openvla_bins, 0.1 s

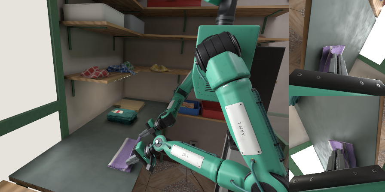R -19 254 1022, -79 55 28, 57 82 1, 4. L -74 321 779, -76 52 40, -61 -77 -16, 3. Base. Camera 1387, 5 -96 -28

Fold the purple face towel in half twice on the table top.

121 120 128 126 131 119 9 121 120 128 127 132 120 8 128 128 128
